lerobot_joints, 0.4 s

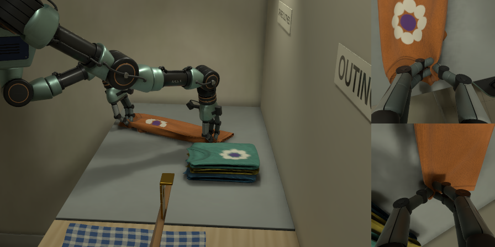R joints 50 -9 34 3 -70 -31, 695 -108 32, 22 16 -96, 78 57 27, 0, tips 0 -8 144, 12 6 146, -12 6 146. L joints 0 -8 108 -1 -89 33, 489 180 32, 33 -10 -94, -79 -58 -21, 0, tips 0 7 146, 12 -7 147, -12 -9 146. Torso joints 751. Base. Camera -94 -1484 628, 42 85 -33, 90 -44 2
{"right_j1.pos": 50.1, "right_j2.pos": -8.7, "right_j3.pos": 33.9, "right_j4.pos": 2.5, "right_j5.pos": -70.3, "right_j6.pos": -30.6, "right_grip.pos": 0, "right_thumb_x.pos": 0.0, "right_thumb_y.pos": -7.9, "right_thumb_z.pos": 144.3, "right_index_x.pos": 11.5, "right_index_y.pos": 5.8, "right_index_z.pos": 146.2, "right_middle_x.pos": -11.5, "right_middle_y.pos": 6.0, "right_middle_z.pos": 145.8, "left_j1.pos": 0.1, "left_j2.pos": -7.8, "left_j3.pos": 108.4, "left_j4.pos": -1.4, "left_j5.pos": -89.0, "left_j6.pos": 32.8, "left_grip.pos": 0, "left_thumb_x.pos": 0.0, "left_thumb_y.pos": 7.4, "left_thumb_z.pos": 145.6, "left_index_x.pos": 11.5, "left_index_y.pos": -6.6, "left_index_z.pos": 147.2, "left_middle_x.pos": -11.5, "left_middle_y.pos": -8.7, "left_middle_z.pos": 145.6, "t1.pos": 750.8, "forward.pos": 0.0, "left.pos": 0.0, "turn_left.pos": 0.0}

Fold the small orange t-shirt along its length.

{"right_j1.pos": 50.3, "right_j2.pos": -8.7, "right_j3.pos": 33.5, "right_j4.pos": 2.4, "right_j5.pos": -70.3, "right_j6.pos": -30.6, "right_grip.pos": 0, "right_thumb_x.pos": 0.0, "right_thumb_y.pos": 14.3, "right_thumb_z.pos": 131.0, "right_index_x.pos": 11.5, "right_index_y.pos": -13.1, "right_index_z.pos": 136.2, "right_middle_x.pos": -11.5, "right_middle_y.pos": -12.1, "right_middle_z.pos": 136.1, "left_j1.pos": -0.2, "left_j2.pos": -7.8, "left_j3.pos": 108.4, "left_j4.pos": -1.5, "left_j5.pos": -88.9, "left_j6.pos": 32.7, "left_grip.pos": 0, "left_thumb_x.pos": 0.0, "left_thumb_y.pos": -18.7, "left_thumb_z.pos": 129.9, "left_index_x.pos": 11.5, "left_index_y.pos": 15.0, "left_index_z.pos": 135.5, "left_middle_x.pos": -11.5, "left_middle_y.pos": 9.4, "left_middle_z.pos": 136.3, "t1.pos": 750.8, "forward.pos": 0.0, "left.pos": -0.1, "turn_left.pos": 0.0}
